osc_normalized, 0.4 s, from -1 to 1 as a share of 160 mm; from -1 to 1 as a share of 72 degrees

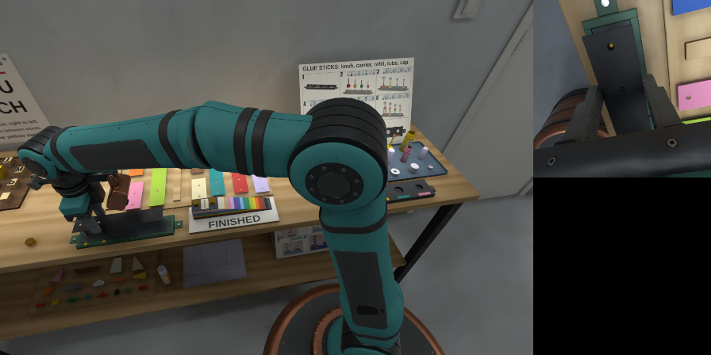R 442 623 848, 0 0 -100, 100 -8 0, 44. Camera -89 344 1448, 67 -21 -71, -27 -96 2

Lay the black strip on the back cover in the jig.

[-0.002, 0.003, -0.138, 0.000, 0.000, 0.000, 0.30]
